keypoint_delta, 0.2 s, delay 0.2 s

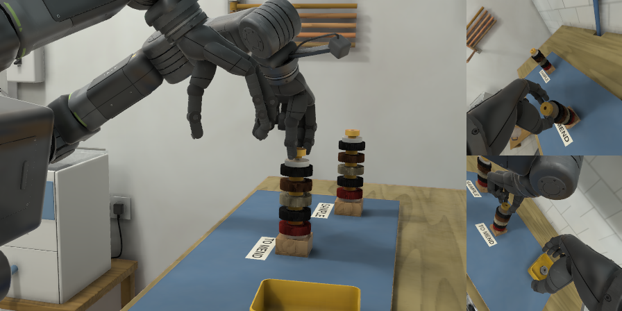R -5 113 826, 0 100 0, 99 0 14, 67, tips 15 5 124, 21 87 125, 4 88 125, -12 88 122, -27 90 109. L 109 172 1023, 0 100 0, -39 0 -92, 35, tips 15 -22 124, 24 -72 125, 7 -71 125, -10 -40 66, -21 -39 59. Camera 1233, 0 18 98, 100 -1 0

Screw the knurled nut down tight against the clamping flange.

R500500500504500501495500499t500500500i500501500m500500500r500500500l500500500 L500501500502499504499499496t500497500i500503500m499503500r500500500l500500500
